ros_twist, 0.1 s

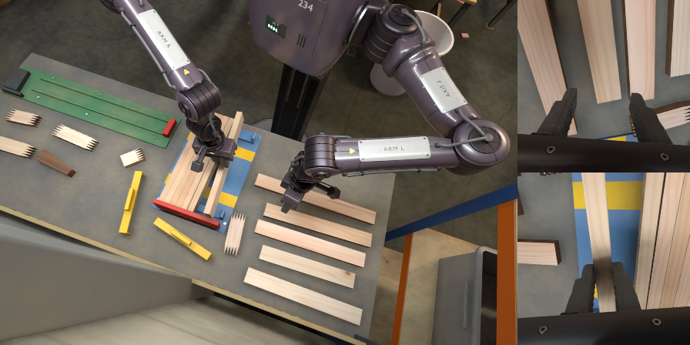R 439 6 131, -6 15 -99, 35 -92 -16, 18. L 416 240 124, 14 0 -99, 99 9 14, 55. Base. Camera 699 261 933, -35 -17 -92, -57 82 6

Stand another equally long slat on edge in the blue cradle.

right_twist: {linear: {x: -0.012, y: -0.066, z: -0.009}, angular: {x: -0.43, y: -0.14, z: -0.28}}
right_gripper: {position: 0.000}
left_twist: {linear: {x: 0.013, y: 0.086, z: -0.053}, angular: {x: -0.09, y: 0.35, z: 0.66}}
left_gripper: {position: 0.055}
cmd_vel: {linear: {x: 0.000, y: 0.000}, angular: {z: 0.00}}
